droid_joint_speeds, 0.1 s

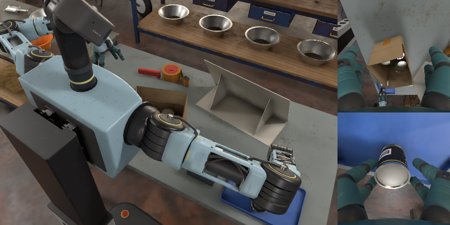R joints 58 83 -95 93 81 -62 79, 331 -494 854, -15 -6 -99, 42 -91 0, 58, tips 19 -35 131, 19 39 131, -19 38 131, -19 -38 131. L joints 66 83 -64 123 98 -85 -137, 388 292 1083, 2 -21 -98, 100 8 0, 112, tips 19 66 131, 19 -66 131, -19 -66 131, -19 67 131. Torso joints 805. Base. Camera -264 -500 1839, 55 40 -73, 58 -81 -1

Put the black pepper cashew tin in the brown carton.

[0.01, 0.00, -0.01, 0.00, 0.00, 0.00, 0.00, 0.56, 0.000, 0.017, 0.000, 0.000, -0.016, 0.000, 0.000, -0.014, 0.000, 0.000, 0.014, 0.000, 0.00, 0.00, 0.00, 0.00, 0.00, 0.00, 0.00, 0.00, 0.000, 0.000, 0.000, 0.000, 0.000, 0.000, 0.000, 0.000, 0.000, 0.000, 0.000, 0.000, 0.000, 0.000, 0.000, 0.00]
